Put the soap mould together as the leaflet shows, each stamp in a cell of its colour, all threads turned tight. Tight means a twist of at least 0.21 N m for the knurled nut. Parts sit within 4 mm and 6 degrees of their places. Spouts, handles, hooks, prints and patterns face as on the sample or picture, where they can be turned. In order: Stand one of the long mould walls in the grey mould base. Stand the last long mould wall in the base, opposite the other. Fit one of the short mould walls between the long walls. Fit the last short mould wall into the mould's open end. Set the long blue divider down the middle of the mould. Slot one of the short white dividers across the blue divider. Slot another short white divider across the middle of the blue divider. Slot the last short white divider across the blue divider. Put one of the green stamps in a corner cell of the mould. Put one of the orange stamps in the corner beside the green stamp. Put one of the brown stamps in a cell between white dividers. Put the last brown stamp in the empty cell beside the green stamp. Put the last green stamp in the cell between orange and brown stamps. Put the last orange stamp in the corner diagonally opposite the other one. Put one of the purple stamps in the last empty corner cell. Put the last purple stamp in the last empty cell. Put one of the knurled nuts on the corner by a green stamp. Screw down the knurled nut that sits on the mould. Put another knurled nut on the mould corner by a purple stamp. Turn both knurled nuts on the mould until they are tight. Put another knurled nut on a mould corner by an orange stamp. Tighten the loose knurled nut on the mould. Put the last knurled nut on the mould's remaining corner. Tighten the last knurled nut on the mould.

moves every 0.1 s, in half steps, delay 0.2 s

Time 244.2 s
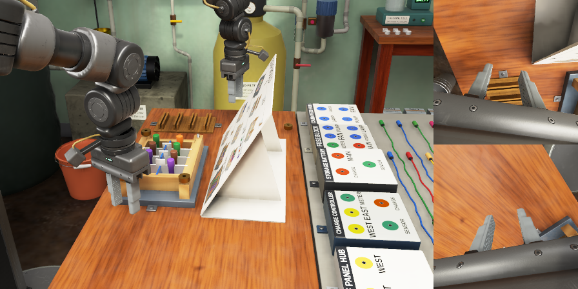C527 R449631433500600500420500560038e421533388 L510633581500600500457500410044e458538601

R527500539500490500500 L478498558500490502500 B500500476
R529500537500490500500 L478500558500490500500 B500500477
R529498538500490498500 L478500558500490500500 B500500478
R529500537500490498500 L478500556500492500500 B500500479
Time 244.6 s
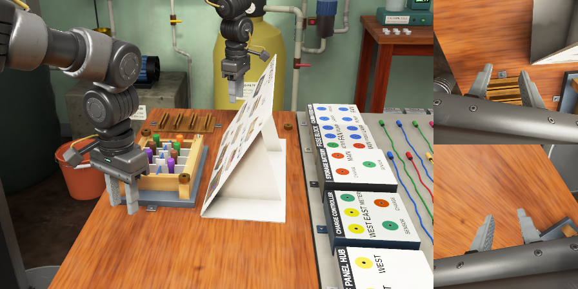C527 R449631433500600500420500560038e418533389 L511633580500600500456500410044e461536604

R526500535500490500500 L479498554500490500500 B500500482
R526500531500492500500 L480498550500492500500 B500500484
R523498530500492500500 L482500547500492500500 B500500486
R520500526500494500500 L485500540500494500500 B500500488
